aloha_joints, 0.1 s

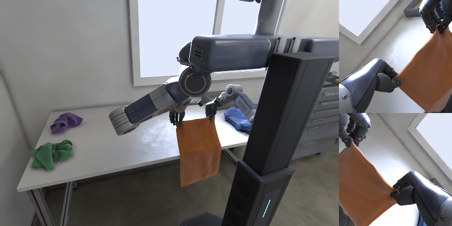R joints 47 -18 -54 124 -5 -77 -16, 374 -101 953, -1 0 -100, 95 30 -1, 0, tips 18 43 123, 22 54 126, 3 48 125, -13 47 121, -28 49 109. L joints 64 53 -119 124 14 -70 58, 373 108 953, 0 1 -100, -96 29 0, 0, tips 16 -40 124, 22 -51 126, 4 -49 126, -13 -47 122, -28 -49 110. Torso joints 692. Base. Camera -446 528 1491, 82 -36 -46, -38 -92 4
[1.117, 0.933, -2.071, 2.171, 0.237, -1.214, 1.010, 0.00, 0.016, -0.040, 0.124, 0.022, -0.051, 0.126, 0.004, -0.049, 0.126, -0.013, -0.047, 0.122, -0.028, -0.049, 0.110, 0.817, -0.312, -0.950, 2.159, -0.087, -1.345, -0.285, 0.00, 0.018, 0.043, 0.123, 0.022, 0.054, 0.126, 0.003, 0.048, 0.125, -0.013, 0.047, 0.121, -0.028, 0.049, 0.109, 0.692, 0.000, 0.000, 0.000]

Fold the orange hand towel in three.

[1.113, 0.933, -2.065, 2.163, 0.244, -1.210, 1.005, 0.00, 0.022, -0.082, 0.098, 0.018, -0.025, 0.111, 0.005, -0.035, 0.117, -0.013, -0.047, 0.121, -0.028, -0.049, 0.110, 0.822, -0.301, -0.957, 2.151, -0.084, -1.346, -0.277, 0.00, 0.022, 0.081, 0.099, 0.018, 0.027, 0.113, 0.006, 0.036, 0.118, -0.013, 0.046, 0.121, -0.028, 0.049, 0.109, 0.692, -0.001, 0.000, 0.000]
